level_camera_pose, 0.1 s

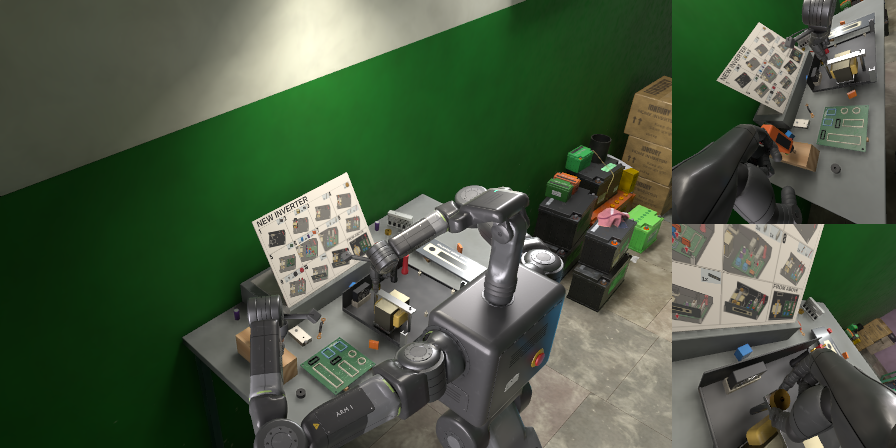R 117 1259 1463, -2 100 0, 14 0 99, 10, tips 15 29 124, 15 64 125, 7 45 63, -10 43 56, -22 42 51. L -137 1103 1074, 0 100 0, -3 0 -100, 20, tips 17 -22 107, 17 -72 108, 6 -43 74, -10 -40 66, -21 -39 59. Base. Camera 1375, 0 57 82, 100 1 0
R529815616498600500514500599010t500500500i500500500m500500500r500500500l500500500 L466776518500600500497500400020t500500500i500500500m500500500r500500500l500500500 B500500500

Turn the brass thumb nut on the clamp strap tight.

R529815615499600500559501581000t501513496i503484495m499500501r499500500l501500500 L466776518500600500497500400021m500499500r500500499
